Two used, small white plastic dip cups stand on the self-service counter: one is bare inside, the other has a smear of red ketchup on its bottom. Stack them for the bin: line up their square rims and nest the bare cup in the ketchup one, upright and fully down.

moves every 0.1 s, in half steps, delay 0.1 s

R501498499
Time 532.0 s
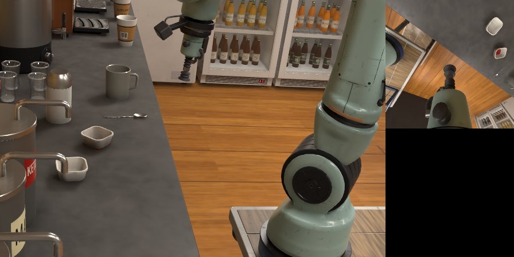C525 R509599523489599497413492549041e581513469

R491508505500502506500
R472524517501502513500
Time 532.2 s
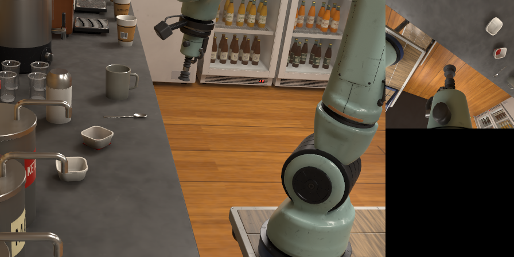C525 R509599523489599497413492549041e581513469

R453540529500504518500
R441550537499506523500
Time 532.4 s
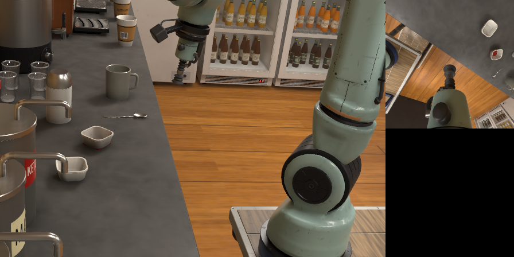C525 R505602526483598497415487550041e578513470

R437558541499508525500
R435560542500508524500
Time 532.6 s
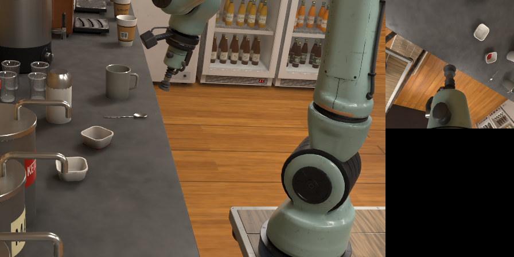C525 R496611531472596497418478553041e566513477

R435562542500508521500
R437564541498508518500
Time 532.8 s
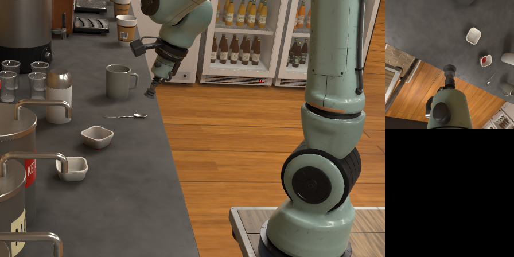C525 R490616535466594498421473555041e561514480

R440564541496508514500
R440564541497510508500
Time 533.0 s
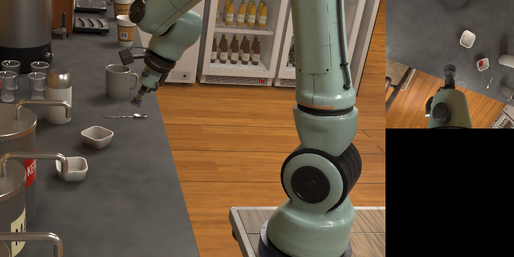C525 R483623539460592498425469558041e552516486

R440568538497510506500
R443570535497508503500
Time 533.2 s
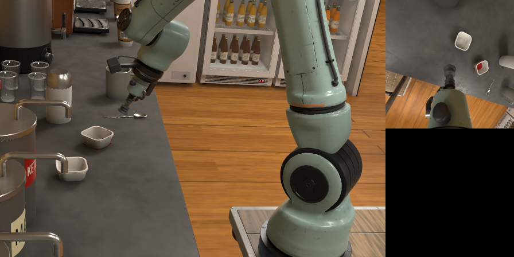C525 R476631544458591498428468561041e542520493

R444570534497508500500
R444572534497506500500
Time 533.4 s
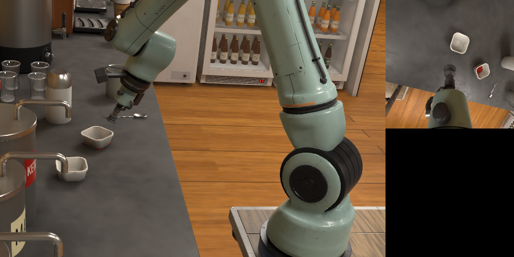C525 R468641549458591498430469565041e529528502

R448570528499506501500
R453566523499506501500
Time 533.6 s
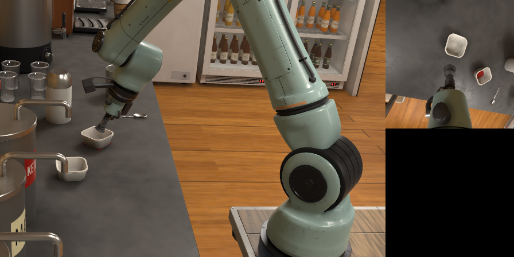C525 R461649553458591498432470566041e522534508

R460560515499506501500
R467552508499504501500
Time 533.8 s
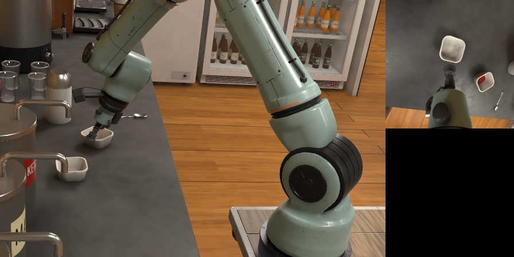C525 R458655554458591498433470568041e519537510

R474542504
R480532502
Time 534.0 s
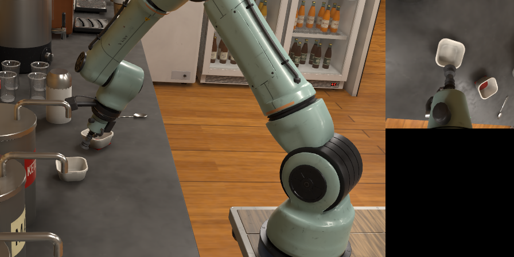C525 R454661555458591498434470569041e514542513

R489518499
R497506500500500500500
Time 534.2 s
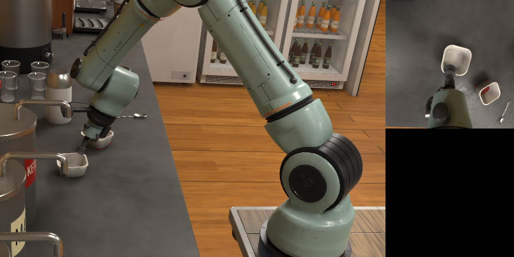C525 R452664556458591498434470569041e511545515

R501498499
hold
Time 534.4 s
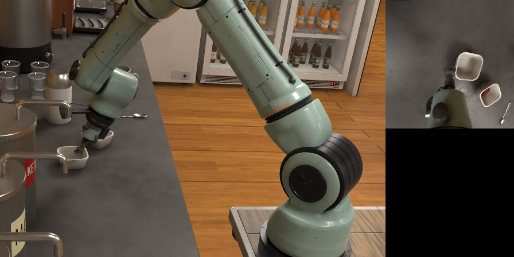C525 R451665556458591498434471569041e511546515

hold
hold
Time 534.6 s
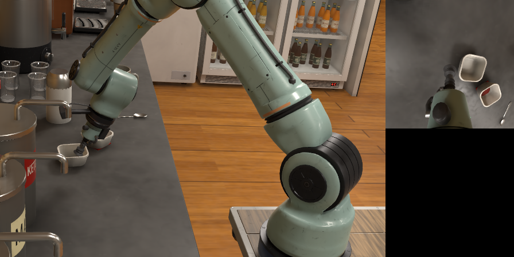C525 R451665556458591498434470569041e511546515

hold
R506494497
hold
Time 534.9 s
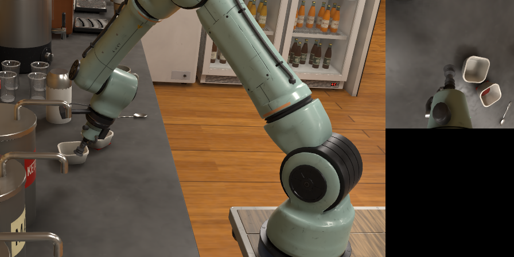C525 R451665556458591498434470569041e511546515

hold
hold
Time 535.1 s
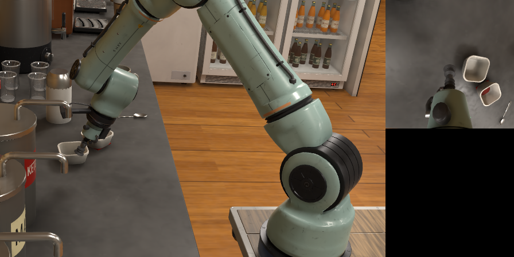C525 R452665556458591498434470569041e511546515

R498498515503506497500
R494500535503512494500
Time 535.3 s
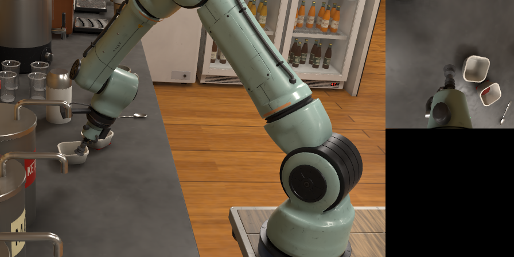C525 R452665556458591499434470569041e511546515

R489502548506518492500
R489504553508522488500
